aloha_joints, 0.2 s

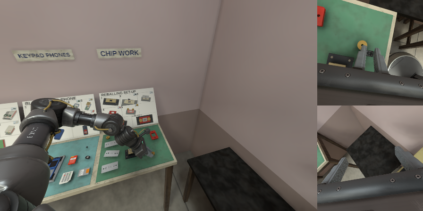R joints 96 86 -67 133 -68 -3 -48, 478 -417 293, 71 25 -66, 19 -97 -16, 110. L joints 91 58 -113 120 -36 -15 -86, 505 254 45, 37 -42 -83, -75 -66 0, 18. Torso joints 691. Base. Camera 133 37 609, 79 35 -50, 41 -91 0
[1.587, 1.012, -1.980, 2.097, -0.620, -0.269, -1.504, 0.16, 1.672, 1.510, -1.164, 2.314, -1.191, -0.052, -0.840, 1.00, 0.691, 0.000, 0.000, 0.000]

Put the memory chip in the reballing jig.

[1.580, 1.020, -1.977, 2.154, -0.642, -0.397, -1.352, 0.15, 1.672, 1.510, -1.164, 2.314, -1.191, -0.052, -0.840, 1.00, 0.691, 0.000, 0.000, 0.000]
